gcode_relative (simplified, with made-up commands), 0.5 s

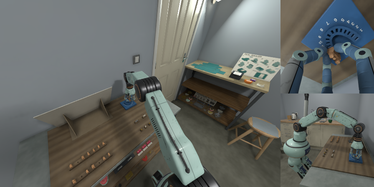R 609 -207 53, 3 -2 -100, 98 21 2, 12, tips 0 -9 146, 20 12 146, -8 4 147. Base. Camera 41 154 650, 60 -51 -61, -64 -77 0

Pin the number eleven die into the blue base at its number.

G91 G1 X0.0 Y0.0 Z2.0 A0.0 B0.0 C0.0 S44.0
M100 (thumb) 0.0 -19.3 0.3
M100 (index) 9.1 5.1 0.3
M100 (middle) -16.0 9.2 0.1
